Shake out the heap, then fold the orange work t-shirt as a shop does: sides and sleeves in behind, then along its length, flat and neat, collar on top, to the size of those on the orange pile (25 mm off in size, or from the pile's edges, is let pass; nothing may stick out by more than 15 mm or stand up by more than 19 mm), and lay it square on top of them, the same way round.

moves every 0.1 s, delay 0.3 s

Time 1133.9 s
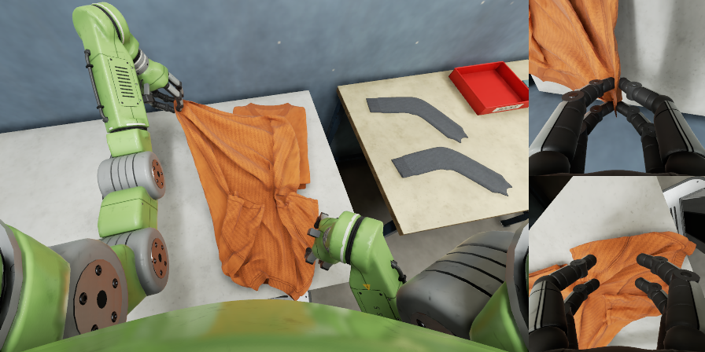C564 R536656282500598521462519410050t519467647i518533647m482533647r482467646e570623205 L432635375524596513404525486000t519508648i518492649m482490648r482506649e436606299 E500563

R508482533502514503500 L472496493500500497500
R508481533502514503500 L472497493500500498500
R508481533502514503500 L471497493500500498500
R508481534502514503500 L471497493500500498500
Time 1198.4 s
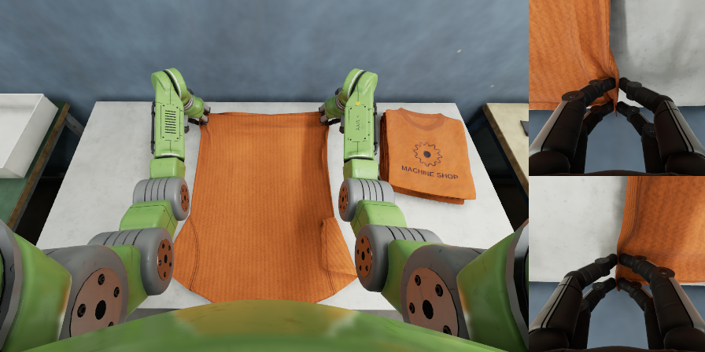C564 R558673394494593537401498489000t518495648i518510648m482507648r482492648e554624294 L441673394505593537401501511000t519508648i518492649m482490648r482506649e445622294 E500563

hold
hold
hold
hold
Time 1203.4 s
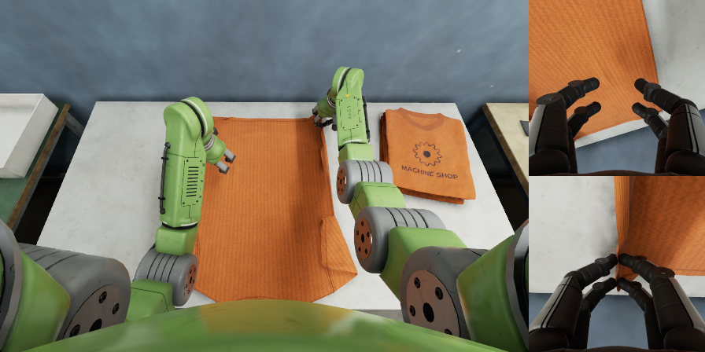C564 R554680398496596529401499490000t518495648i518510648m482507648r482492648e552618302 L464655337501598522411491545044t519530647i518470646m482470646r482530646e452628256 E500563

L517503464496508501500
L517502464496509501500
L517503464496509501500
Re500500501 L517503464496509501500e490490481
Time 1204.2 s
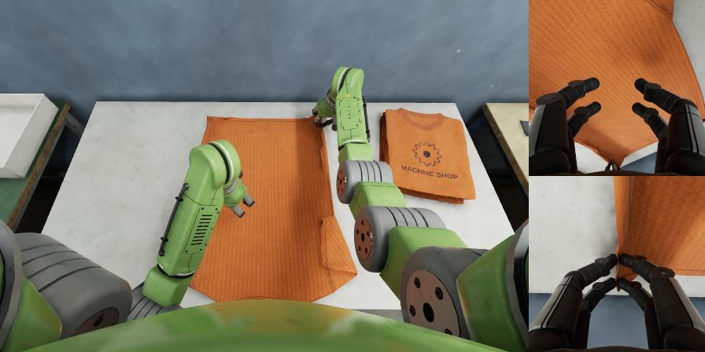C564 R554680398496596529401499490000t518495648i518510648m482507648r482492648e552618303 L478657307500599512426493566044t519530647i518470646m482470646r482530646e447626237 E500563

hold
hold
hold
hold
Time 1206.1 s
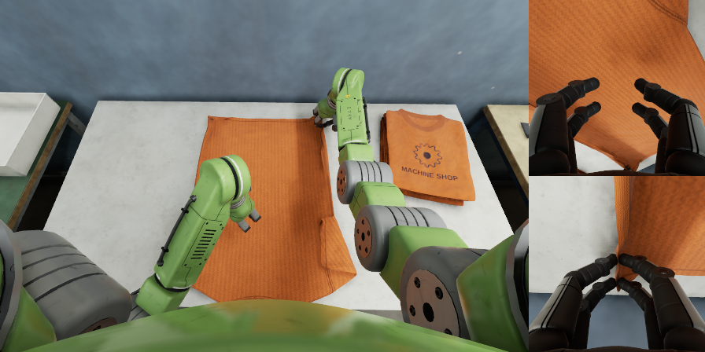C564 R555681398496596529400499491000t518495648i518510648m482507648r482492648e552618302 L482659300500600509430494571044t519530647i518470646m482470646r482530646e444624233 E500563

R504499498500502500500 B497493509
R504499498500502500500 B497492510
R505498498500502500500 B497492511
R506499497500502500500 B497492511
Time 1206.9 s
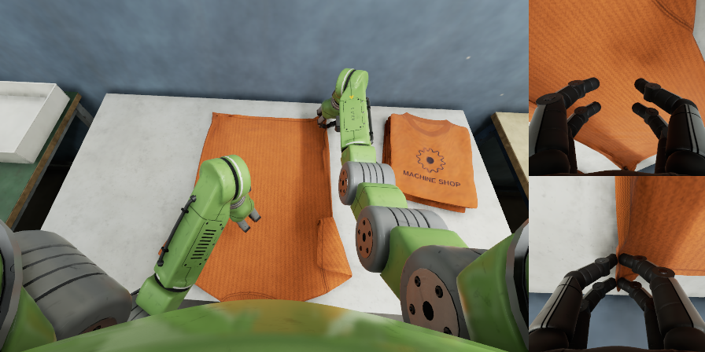C564 R558681397498596529400499496000t518495648i518510648m482507648r482492648e553619302 L482659300500600509430494571044t519530647i518470646m482470646r482530646e443624234 E500563

R508499497500503500500 B495488515
R508499497500503500500 B495488517
R507499496500504500500 B495487518
R508499496500504500500 B495487518
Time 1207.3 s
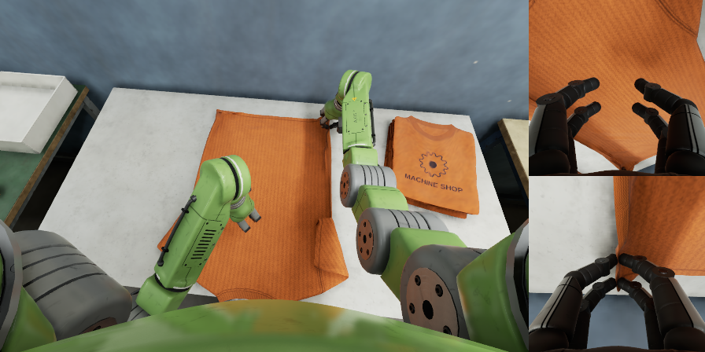C564 R561681396499596529400499501000t518495648i518510648m482507648r482492648e554619301 L482659300500600509430494571044t519530647i518470646m482470646r482530646e443624234 E500563

R508499496500504500500 B494486518
R509499496500504500500 B494486519
R508499495500504500500 B494485520
R509499495500504500500 B495485520
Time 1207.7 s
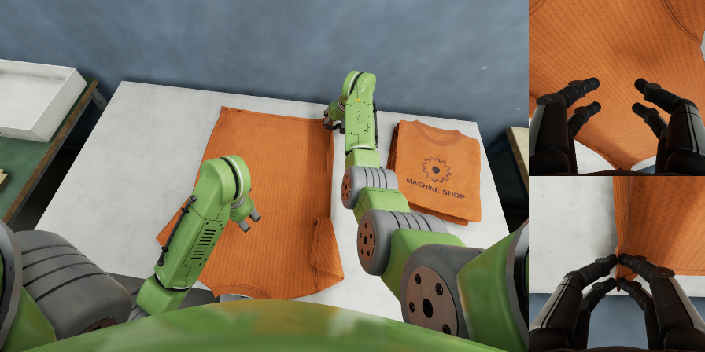C564 R565681395500596529400499506000t518495648i518510648m482507648r482492648e555620300 L482659300500600509430494571044t519530647i518470646m482470646r482530646e443624234 E500563

R509499496500504499500 B495484521
R509499496500504499500 B494484521
R509500495500504500500 B493484521
R509499494500505500500 B494484522
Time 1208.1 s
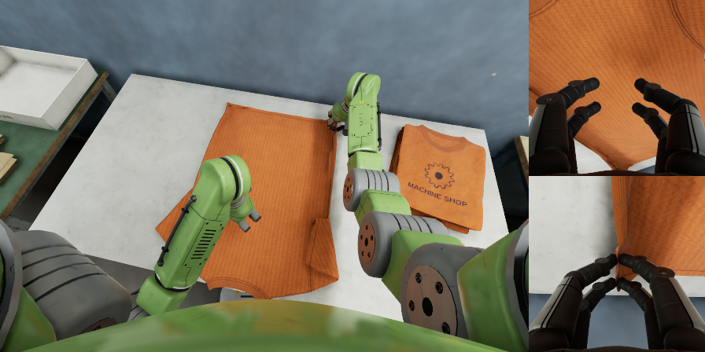C564 R568681394502596529401499512000t518495648i518510648m482507648r482492648e556621299 L482659300500600509430494571044t519530647i518470646m482470646r482530646e443624234 E500563

R509498494500505500500 B494484522
R509499494500504500500 B494483523
R509500494500504500500 B493483522
R509499494500505500500 B494483523
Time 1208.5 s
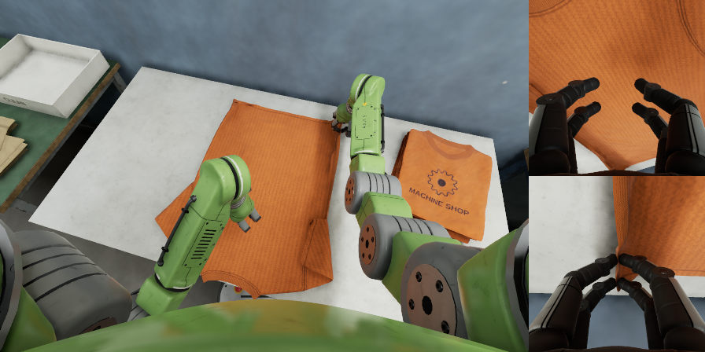C564 R572681392505596529402499518000t518495648i518510648m482507648r482492648e557622297 L482659300500600509430494571044t519530647i518470646m482470646r482530646e443624234 E500563

R510499494500505500500 B493483523
R509499493500505500500 B493483523
R509499493500505500500 B493483523
R509499493500504500500 B494483523
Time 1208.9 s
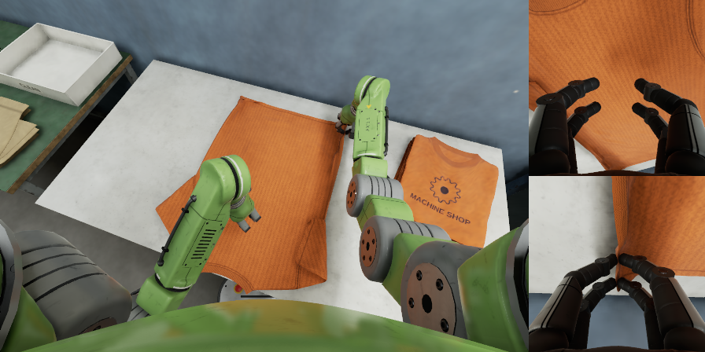C564 R576681390506596529403499524000t518495648i518510648m482507648r482492648e558623296 L482659300500600509430494571044t519530647i518470646m482470646r482530646e443624234 E500563

R508500493500504500500 B494483523
R508500493500505500500 B494483522
R508499493500505500500 B494483522
R509499493500504500500 B494483522
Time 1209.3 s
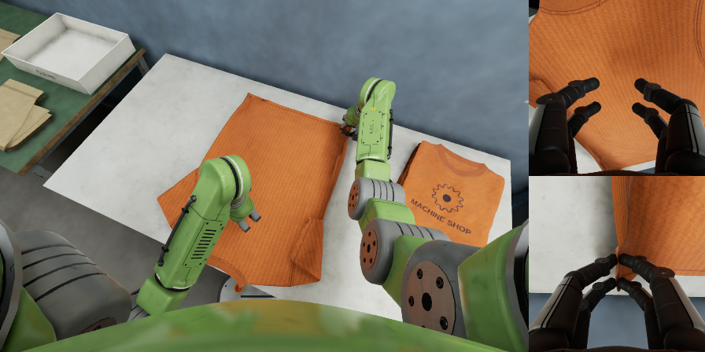C564 R580681387508596528405499530000t518495648i518510648m482507648r482492648e559624294 L482659300500600509430494571044t519530647i518470646m482470646r482530646e443624234 E500563

R508499493500504500500 B493484522
R507499493500505500500 B493484522
R507499492500505499500 B494484522
R507499492500504499500 B494484521
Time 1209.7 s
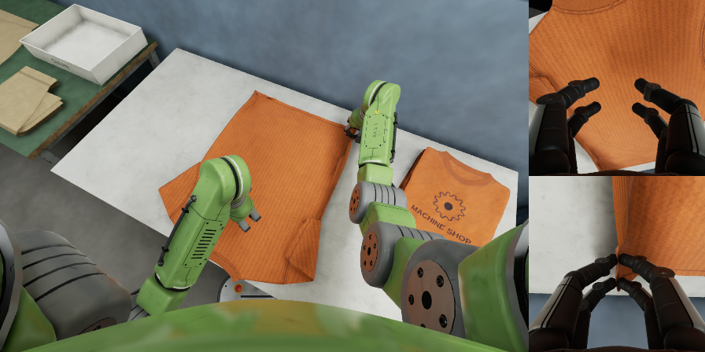C564 R584681385510596528407499537000t518495648i518510648m482507648r482492648e560625292 L482659300500600509430494571044t519530647i518470646m482470646r482530646e443624234 E500563

R507499493500504500500 B494485520
R507499493500504500500 B494485520
R506499493500504500500 B495486520
R506499493500504500500 B495486519
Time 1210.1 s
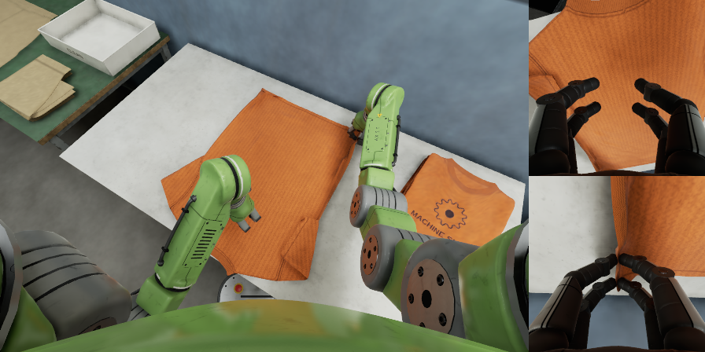C564 R587681382512596527409499543000t518495648i518510648m482507648r482492648e560626291 L482659300500600509430494571044t519530647i518470646m482470646r482530646e443624234 E500563

R506499493500504500500 B495486518
R505499493500503500500 B495487518
R505500493500503500500 B495488517
R505499494500503500500 B495488516
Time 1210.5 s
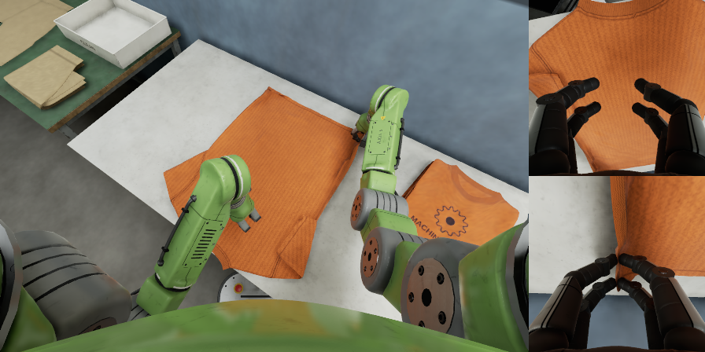C564 R590681379513596526412499548000t518495648i518510648m482507648r482492648e561627289 L482659300500600509430494571044t519530647i518470646m482470646r482530646e443624234 E500563

R504499494500503500500 B495488515
R504499494500503500500 B496489515
R504499494500503500500 B496490514
R503499495500503500500 B496490513
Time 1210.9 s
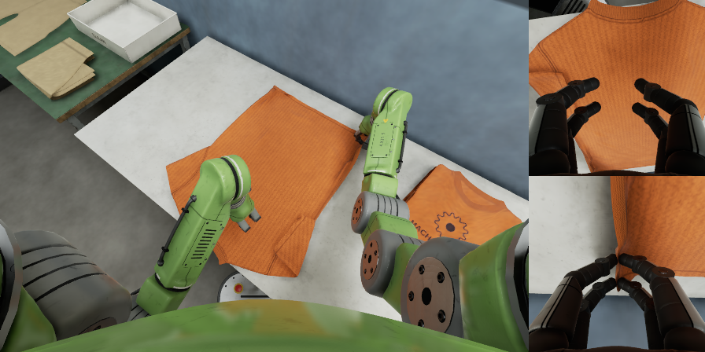C564 R592681377514596526414499552000t518495648i518510648m482507648r482492648e561628287 L482659300500600509430494571044t519530647i518470646m482470646r482530646e443624234 E500563

R503499495500503500500 B496491512
R503499495 B497491512
R503499495500502499500 B497492511
R502499496500502499500 B497493510
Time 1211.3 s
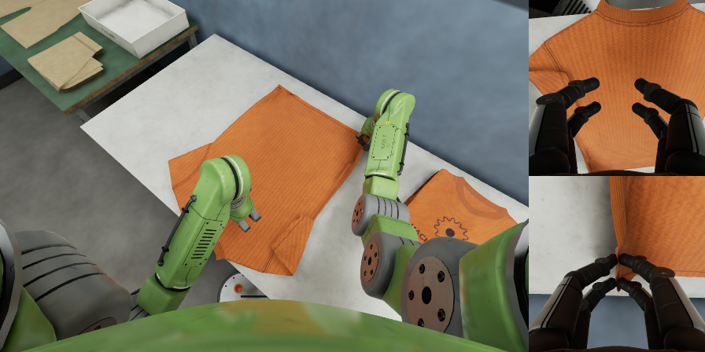C564 R594681375515596525417499555000t518495648i518510648m482507648r482492648e561629286 L482659300500600509430494571044t519530647i518470646m482470646r482530646e443624234 E500563

R502499496500502500500 B498494508
R501499496 B498494507
R501499497500501500500 B498495506
R501499497500501500500 B498496506
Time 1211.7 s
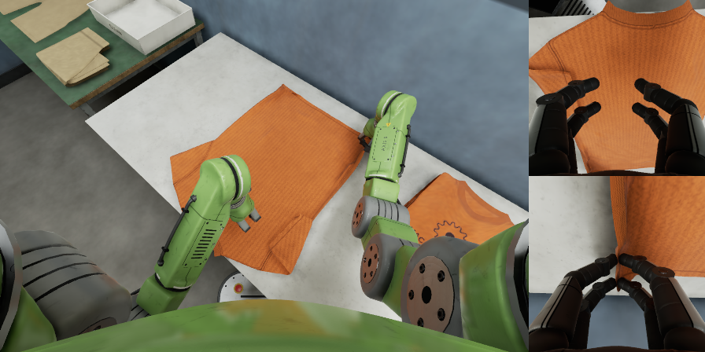C564 R595681373516596525418499558000t518495648i518510648m482507648r482492648e561629285 L482659300500600509430494571044t519530647i518470646m482470646r482530646e443624234 E500563

R501499497500501500500 B499497505
R500499498500501500500 B499497504
hold
R500499499 B499499501
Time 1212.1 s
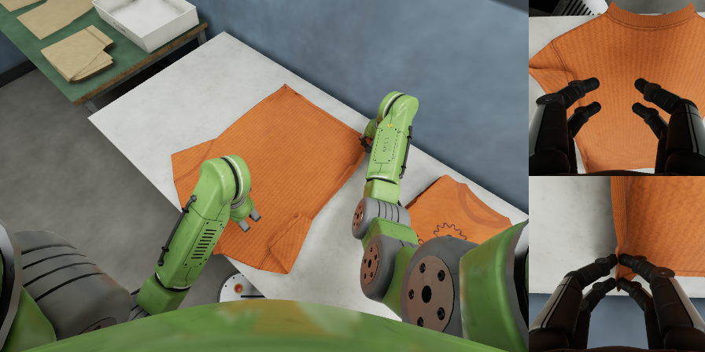C564 R596681372516596524419499559000t518495648i518510648m482507648r482492648e562630284 L482659300500600509430494571044t519530647i518470646m482470646r482530646e443624234 E500563

hold
hold
hold
hold
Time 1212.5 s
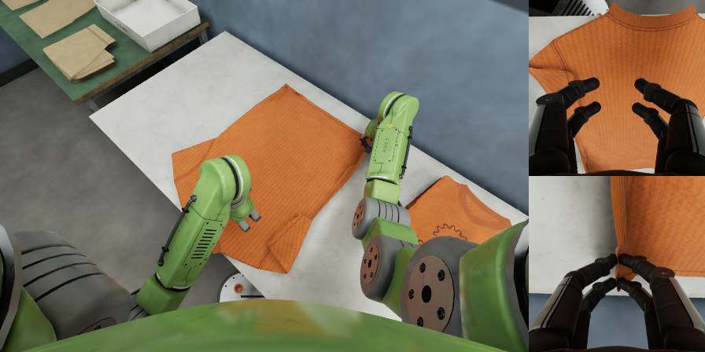C564 R596681372517596524420499559000t518495648i518510648m482507648r482492648e562630284 L482659300500600509430494571044t519530647i518470646m482470646r482530646e444624234 E500563

L510508494499500500500
L520516489498500500500t500495499i500506499m500506499r500494499
L525521486497499500500t500498500i500502500m500502500r500498500
L525520486497499500500t500495499i500506499m500506499r500494499
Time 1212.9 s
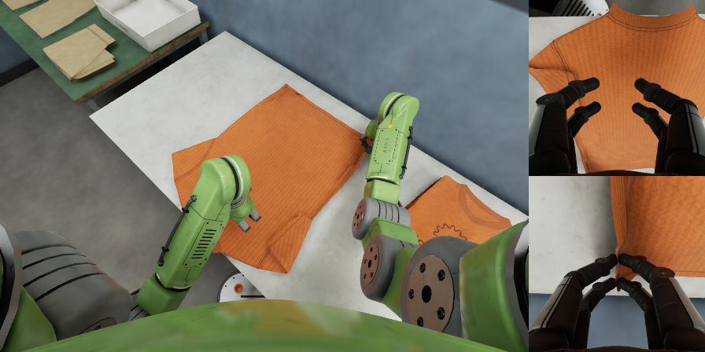C564 R596681372517596524420499559000t518495648i518510648m482507648r482492648e562630284 L482659300500600509430494571044t519530647i518470646m482470646r482530646e444624234 E500563

L525520486497500499500t500501501i500499501m500499501r500501501
L525520487496500499500
L523520487496500499500
L521520488497499499500t500501500i500499500
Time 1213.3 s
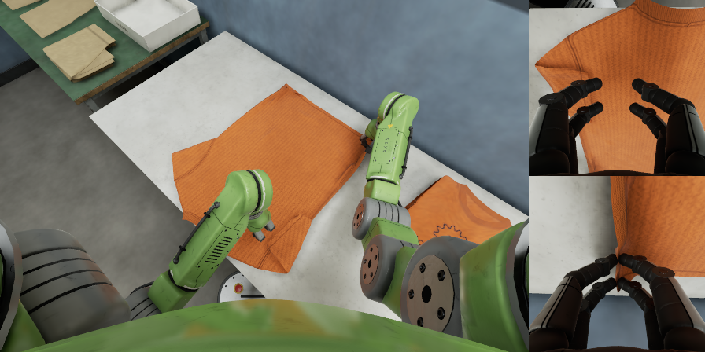C564 R596681372517596524420499559000t518495648i518510648m482507648r482492648e562630284 L493667295499600505429496571035t519525646i518474646m482475646r482525646e444628236 E500563

L517520490
L513520493
L508519495
L505517497
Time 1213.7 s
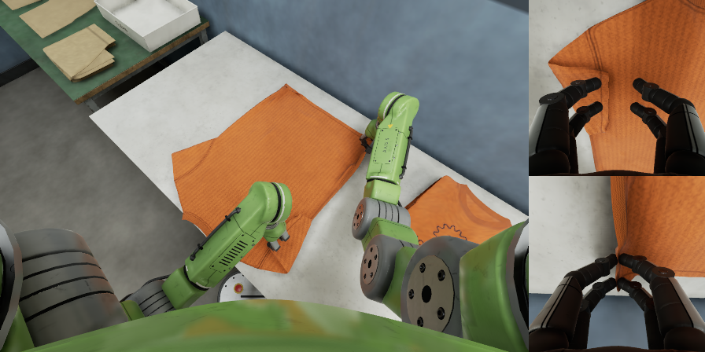C564 R596681372517596524420499559000t518495648i518510648m482507648r482492648e562630284 L502676290500600500429500570040t519528647i518472647m482473647r482527647e446632240 E500563

L503513498
L502510498
L500507498
L499506499
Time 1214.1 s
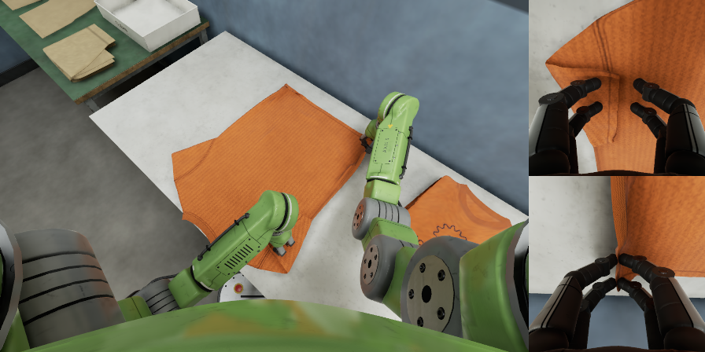C564 R596681372517596524420499559000t518495648i518510648m482507648r482492648e562630284 L506684288500600500429500570040t519528647i518472647m482473647r482527647e447636241 E500563

L499503499500500500500
hold
hold
hold
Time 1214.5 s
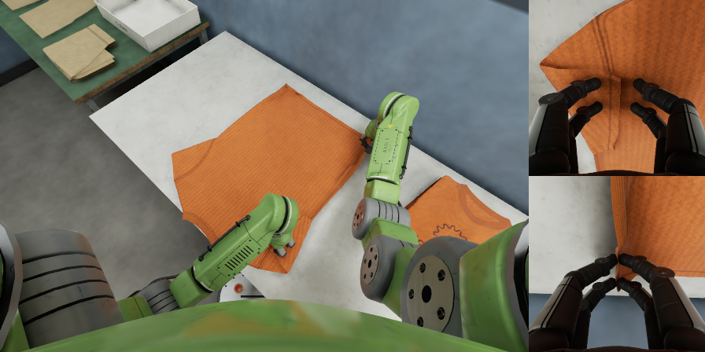C564 R596681372517596524420499559000t518495648i518510648m482507648r482492648e562630284 L506687288500600500429500570040t519528647i518472647m482473647r482527647e446637240 E500563

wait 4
L499500499
L499501499t500496500i500503500m500504500r500496500
Lt500494500i500505500m500506500r500494500
Lt500494500i500505500r500494500
Lt500494500i500505500m500506500r500494500
Lt500494500i500505500m500506500r500494500
Lt500494500i500505500m500506500r500494500
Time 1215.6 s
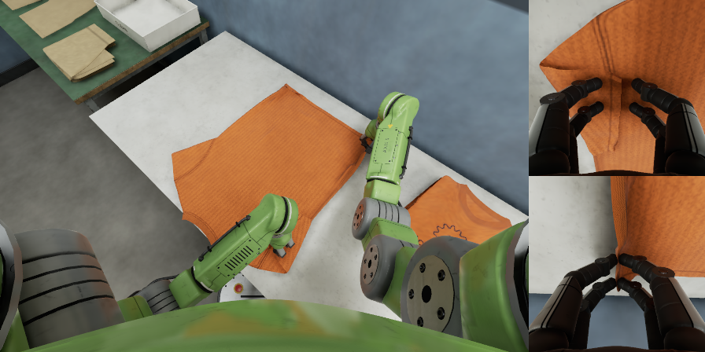C564 R596681372517596524420499559000t518495648i518510648m482507648r482492648e562630284 L506688288500600500429500570034t519524647i518474647m482475647r482524647e446637240 E500563

Lt500494500i500505500m500506500r500494500
Lt500494500i500505500m500506500r500494500
Lt500494500i500505500m500506500r500494500
Lt500494500i500505500m500506500r500494500
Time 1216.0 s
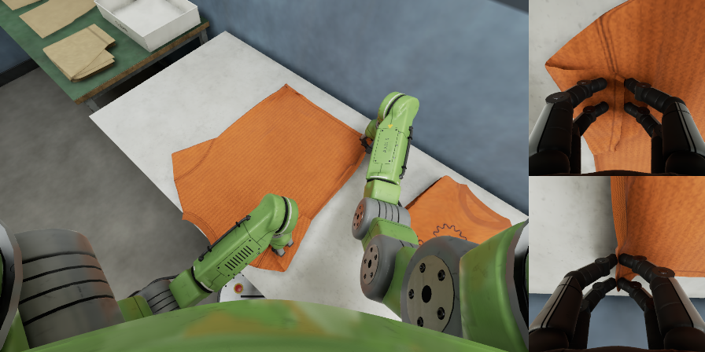C564 R596681372517596524420499559000t518495648i518510648m482507648r482492648e562630284 L506688288500600500429500570021t519517647i518480647m482482647r482517647e446637240 E500563

Lt500494500i500505500m500507500r500494500
Lt500494499i500506499m500507499r500494499
Lt500494499i500506500m500507499r500493499
Lt500494500i500505500m500507499r500493499
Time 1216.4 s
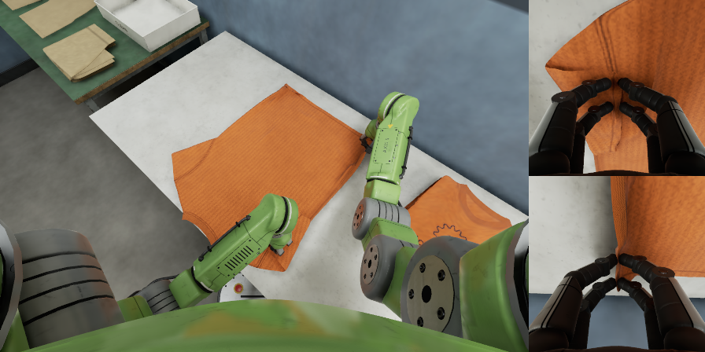C564 R596681372517596524420499559000t518495648i518510648m482507648r482492648e562630284 L506688288500600500429500570008t519509647i518486647m482488647r482511647e446637240 E500563

Li500507499m500508499
Lt500497498i500504498m500505498r500496498
Lt500490495i500515494m500515493r500485493
Lt500484492i500523489m500523488r500477488
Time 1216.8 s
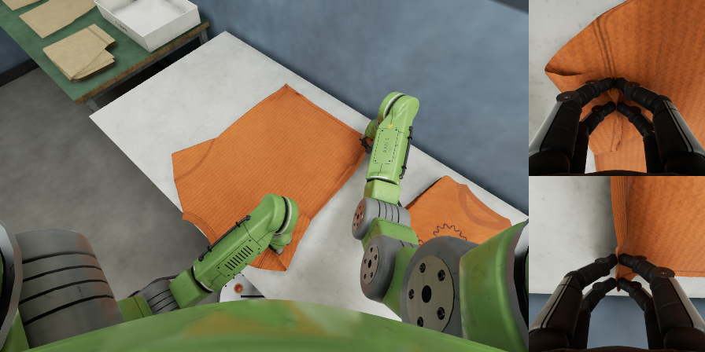C564 R596681372517596524420499559000t518495648i518510648m482507648r482492648e562630284 L506688288500600500429500570001t519505648i518489648m482492648r482507648e446637240 E500563

Lt500480489i500529485m500529484r500471484
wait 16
L500495499
L501489498
L502486498
L502486498
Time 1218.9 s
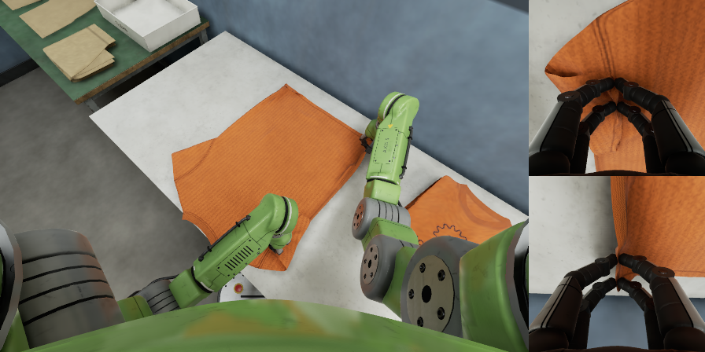C564 R596681372517596524420499559000t518495648i518510648m482507648r482492648e562630284 L506687288500600500429500570000t519504648i518489648m482493648r482507648e446637240 E500563

L502486498
L501487498
L501492499
hold
